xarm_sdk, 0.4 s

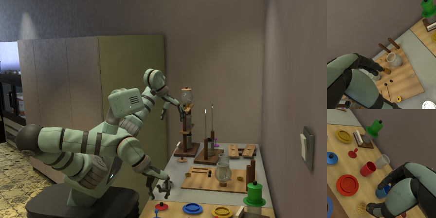R 419 -344 199, 0 2 -100, 97 26 0, 19, tips 13 18 104, 13 61 105, 5 37 62. L 377 146 345, -11 -1 -99, -96 -24 11, 76, tips 13 5 104, 18 -83 106, 3 -84 105. Base. Camera 650 -1363 697, -20 96 -20, 98 20 -3
right.set_servo_cartesian([418.6, -343.6, 199.1, 180.0, -1.1, 104.8])
right.set_gripper_position(195)
right.move_thumb(12.6, 17.7, 104.0)
right.move_index(13.2, 60.8, 105.3)
right.move_middle(4.8, 37.0, 61.7)
left.set_servo_cartesian([376.8, 146.0, 345.5, 173.8, 1.1, -76.2])
left.set_gripper_position(803)
left.move_thumb(13.0, 5.2, 104.4)
left.move_index(17.7, -83.2, 105.5)
left.move_middle(3.5, -83.9, 105.2)
base.move(0.0, 0.0, 0.0)

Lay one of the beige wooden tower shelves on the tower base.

right.set_servo_cartesian([419.0, -342.9, 198.6, 180.1, -1.1, 104.8])
right.move_thumb(12.8, 18.1, 104.1)
right.move_index(13.1, 60.6, 105.3)
right.move_middle(4.8, 37.1, 62.0)
left.set_servo_cartesian([381.0, 236.9, 326.3, 174.9, 3.8, -76.5])
left.set_gripper_position(671)
left.move_thumb(13.0, -3.7, 105.0)
left.move_index(17.7, -77.4, 106.0)
left.move_middle(3.5, -79.1, 105.2)
base.move(0.0, 0.1, 0.0)
